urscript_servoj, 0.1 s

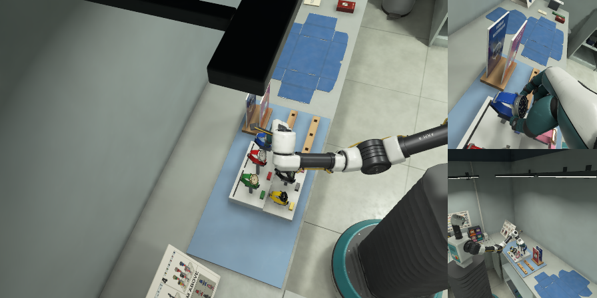R joints 52 3 52 -40 -102 112, 600 -381 202, 28 -13 -95, -46 -89 -1, 24, tips 15 20 124, 15 72 125, 6 45 62, -10 43 56, -22 42 51. Torso joints 450. Base. Camera 767 325 1397, 0 -50 -87, -99 11 -7
servoj([0.9024, 0.0465, 0.9139, -0.6930, -1.7869, 1.9505])
rq_move(192)
set_thumb([0.015, 0.020, 0.124])
set_index([0.015, 0.072, 0.125])
set_middle([0.006, 0.045, 0.062])
set_ring([-0.010, 0.043, 0.056])
set_little([-0.022, 0.042, 0.051])
set_torso([0.450])
set_base([0.000, 0.000, 0.0000])

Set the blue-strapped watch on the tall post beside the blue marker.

servoj([0.9002, 0.0464, 0.8995, -0.6852, -1.7834, 1.9441])
rq_move(232)
set_thumb([0.016, 0.034, 0.122])
set_index([0.017, 0.057, 0.122])
set_middle([0.007, 0.044, 0.063])
set_ring([-0.010, 0.044, 0.055])
set_little([-0.021, 0.042, 0.051])
set_base([0.000, 0.000, -0.0001])
